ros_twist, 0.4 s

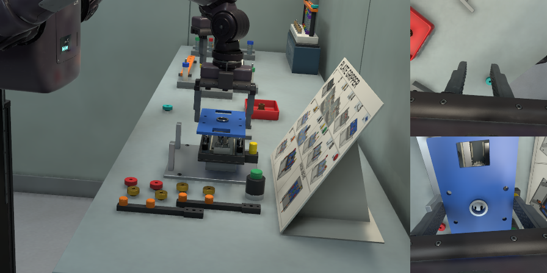R 527 -91 130, 0 -1 -100, 100 9 0, 104. L 441 304 182, 0 0 -100, -74 -67 0, 36. Base. Camera 653 -1411 525, -12 94 -32, 99 14 6

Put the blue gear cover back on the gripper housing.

right_twist: {linear: {x: -0.002, y: 0.108, z: -0.065}, angular: {x: 0.00, y: 0.00, z: 0.00}}
right_gripper: {position: 0.094}
left_twist: {linear: {x: 0.000, y: 0.001, z: 0.000}, angular: {x: 0.00, y: 0.00, z: 0.00}}
left_gripper: {position: 0.036}
cmd_vel: {linear: {x: 0.000, y: 0.000}, angular: {z: 0.000}}
